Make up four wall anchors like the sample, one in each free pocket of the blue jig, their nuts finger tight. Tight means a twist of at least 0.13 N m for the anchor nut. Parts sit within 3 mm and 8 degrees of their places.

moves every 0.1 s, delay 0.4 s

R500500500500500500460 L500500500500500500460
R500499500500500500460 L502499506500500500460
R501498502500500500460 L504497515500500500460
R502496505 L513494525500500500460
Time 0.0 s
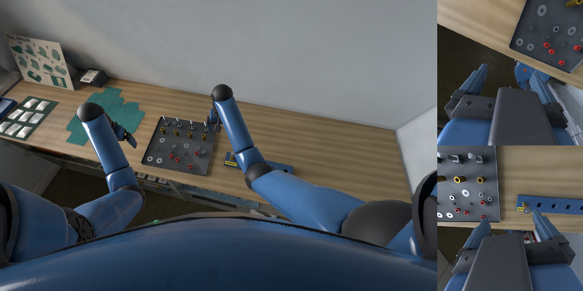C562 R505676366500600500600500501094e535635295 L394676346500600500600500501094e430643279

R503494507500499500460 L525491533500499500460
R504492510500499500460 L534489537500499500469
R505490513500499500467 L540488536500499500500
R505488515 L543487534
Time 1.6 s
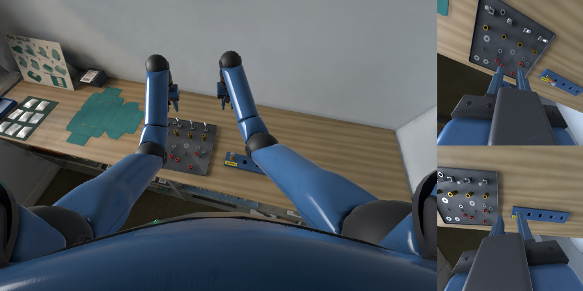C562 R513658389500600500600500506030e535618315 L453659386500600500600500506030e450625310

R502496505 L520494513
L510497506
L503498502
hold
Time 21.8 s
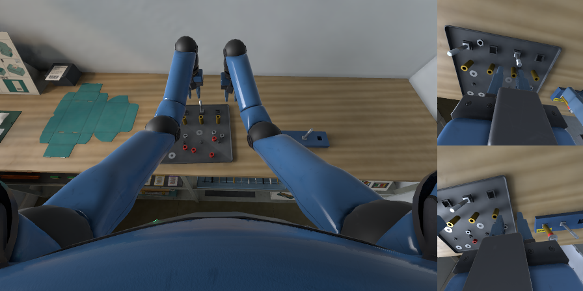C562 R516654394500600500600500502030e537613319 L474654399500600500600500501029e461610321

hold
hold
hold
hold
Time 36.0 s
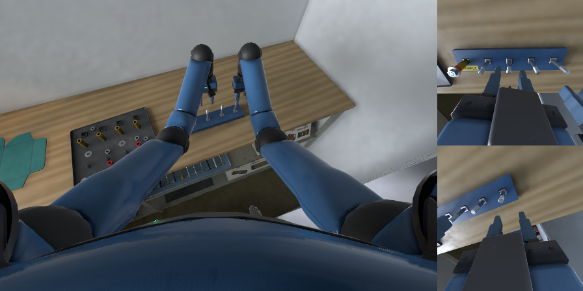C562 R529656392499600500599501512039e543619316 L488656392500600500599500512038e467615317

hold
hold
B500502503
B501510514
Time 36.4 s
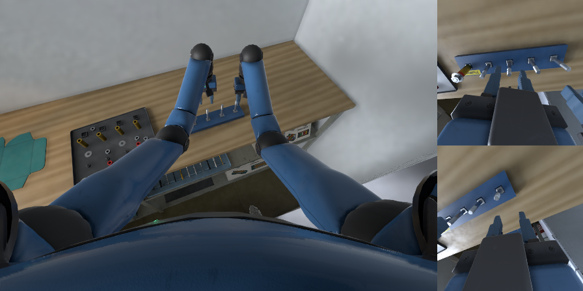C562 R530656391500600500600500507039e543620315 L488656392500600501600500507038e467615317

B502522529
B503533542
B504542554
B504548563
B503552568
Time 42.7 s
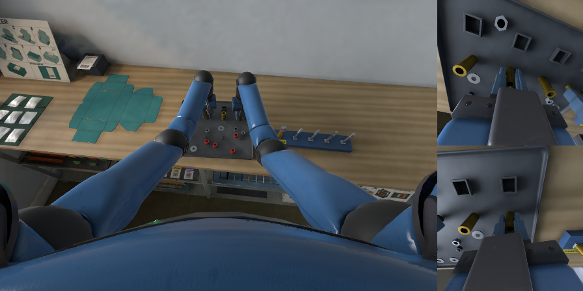C562 R529680389500600500600500507020e544625311 L487680392500600500600500508020e466617315

R515456523 L526456498
R516462525 L529462498
R513472519 L523473498
R507483512 L514483498
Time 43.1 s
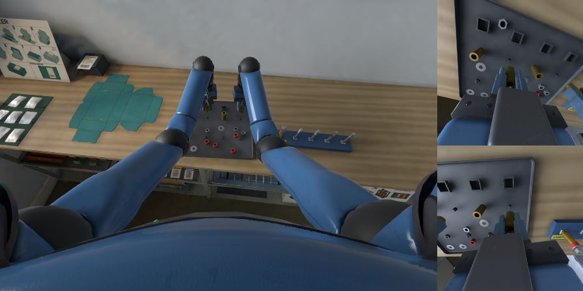C562 R531664391500600501600500507020e544622314 L489664392500600501600500508020e467616316

R503492505 L506491499
R500496501
hold
R500500500
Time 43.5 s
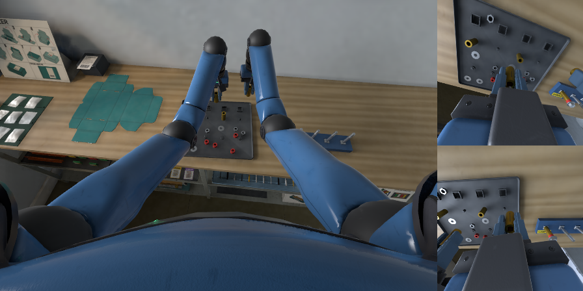C562 R537648401500600500600500507020e546609324 L500648391500600500600500508020e473610318

hold
B498496492
B495489477
B491481461
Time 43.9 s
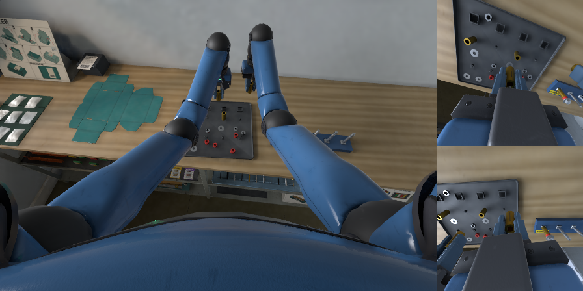C562 R538646402500600500600500507020e546607325 L502646391500600500600500508020e475609319

B488475449
B485471439
B484469433
B484468433
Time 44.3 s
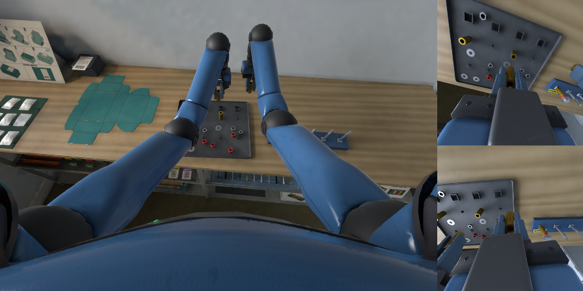C562 R538646402501600500600499508020e552607323 L502646391501600500600499508020e480609318

B485470436
B486474443
B489479454
B493485468
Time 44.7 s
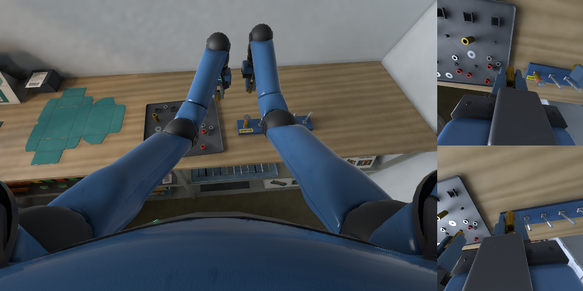C562 R537646402500600500600500507020e550607323 L501646391500600500600500508020e478608318

B497493484
hold
hold
hold
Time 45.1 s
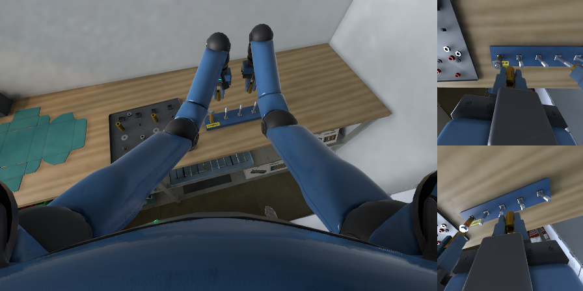C562 R537646402499600500600501507020e545607326 L501646391499600500600501508020e473609319

R501499499
hold
hold
hold
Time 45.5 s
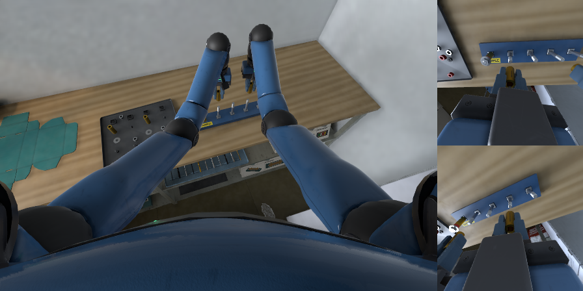C562 R538646402500600500600500508020e547607325 L502646391500600500600500508020e475609318

hold
R499501500 L499502500
R501503499 L501503499
R502505498 L502504498
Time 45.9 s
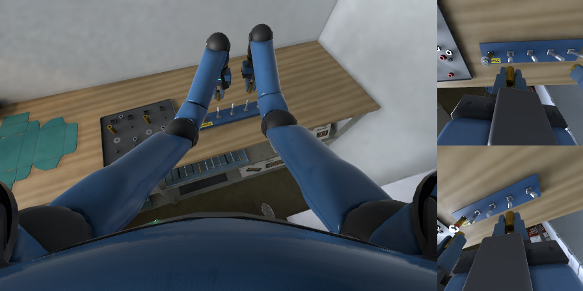C562 R537646402500600500600500507020e546607326 L501646391500600500600500508020e474609319

R502504498 L502503498
R501502499 L501502499
hold
hold
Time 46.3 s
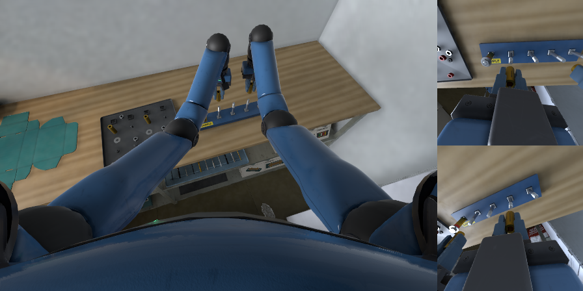C562 R538647402500600500600500507020e547608325 L502647391500600500600500508020e475609318

hold
hold
hold
hold
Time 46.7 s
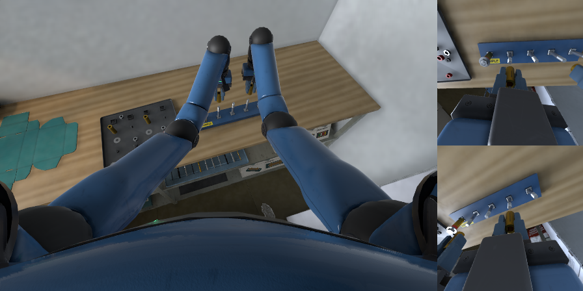C562 R538648402500600500600500507020e547609325 L502648391500600500600500508020e475609318

hold
hold
R501499499
L501499499
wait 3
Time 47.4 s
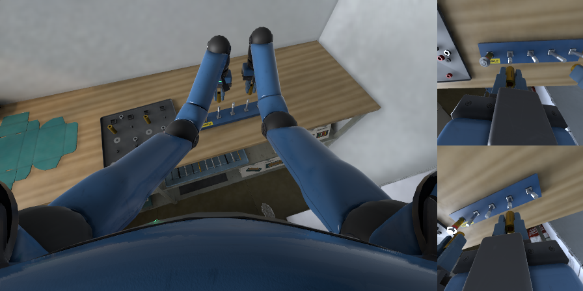C562 R538648402500600500600500507020e547609325 L502648391500600500600500508020e475609318

R500506500 L500507500
R500514499 L500514500
R500520499 L499520499
R500522499 L500523499
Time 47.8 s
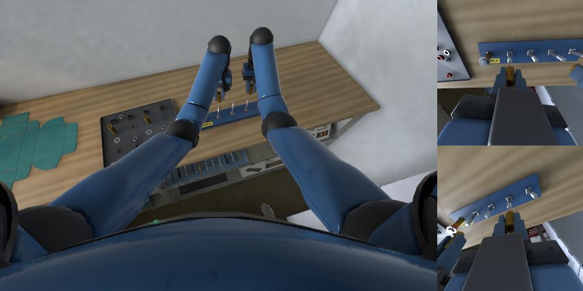C562 R538648402500600500600500507020e547609325 L502648390500600500600500508020e475609318

R500519499 L500519500
R500516500 L500515500
R500519500 L500519500
R500526500 L500526499
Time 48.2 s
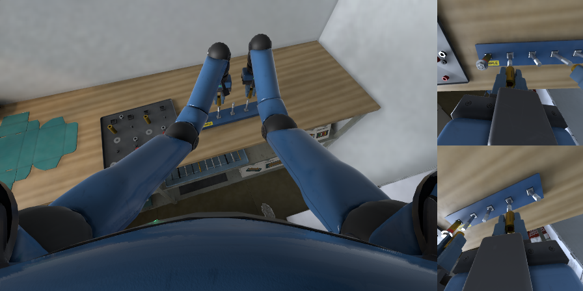C562 R538656401500600500600500507020e547611323 L502657390500600500600500508020e474611317

R500530500 L500530499
R500530500 L500530500
R500524499 L500524500
R500516499 L500516500
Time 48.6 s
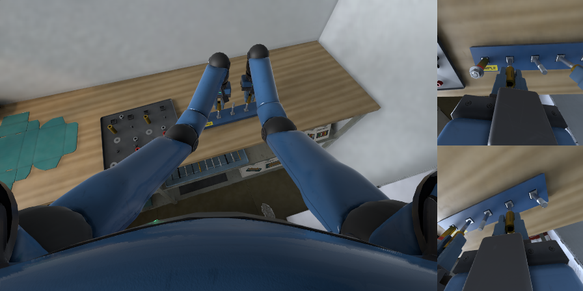C562 R538666402500600500600500507020e547612322 L502666391500600500600500508020e474613316

R500508499 L500508499
hold
hold
R500500500500500500519 L500501499500500500519
